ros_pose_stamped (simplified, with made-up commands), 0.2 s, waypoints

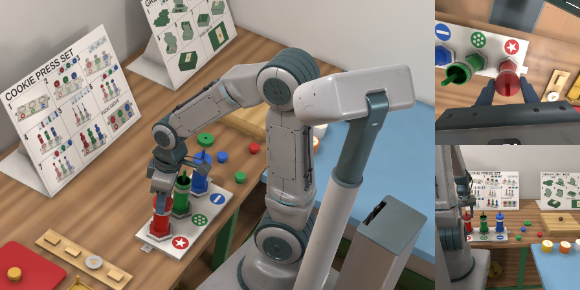R 368 37 122, -1 0 -100, -43 90 1, 48. Base. Camera -344 1019 1367, 39 -65 -65, -78 -61 13
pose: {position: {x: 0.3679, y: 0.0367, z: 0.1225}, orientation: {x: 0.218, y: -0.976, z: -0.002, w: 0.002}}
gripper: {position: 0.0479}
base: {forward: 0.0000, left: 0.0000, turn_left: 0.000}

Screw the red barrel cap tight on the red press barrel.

pose: {position: {x: 0.3679, y: 0.0368, z: 0.1224}, orientation: {x: 0.217, y: -0.976, z: -0.002, w: 0.003}}
gripper: {position: 0.0609}
